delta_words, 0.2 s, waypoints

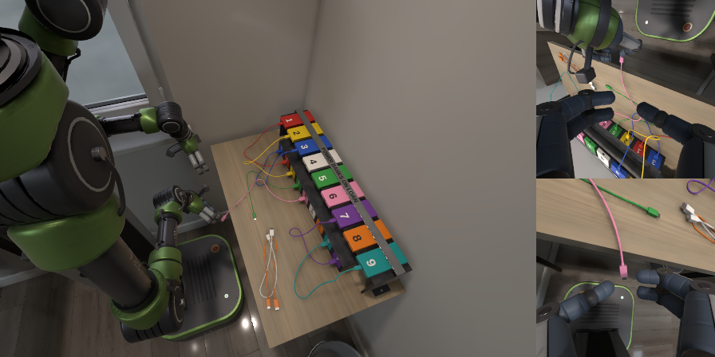R -190 888 457, 62 79 0, 46 -37 -81, 25, tips 0 -22 129, 12 20 130, -12 20 131. L -225 759 570, 40 82 -41, -28 54 80, 25, tips 0 22 129, 12 -21 131, -12 -21 131. Base. Camera 910, 1 82 58, 100 -1 0

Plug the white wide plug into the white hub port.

R right 15 down 18 away 2 tipaway 1 close 1t500500500i500500500m500500500 L right 0 close 1t500500500i500500500m500500500 B500500500
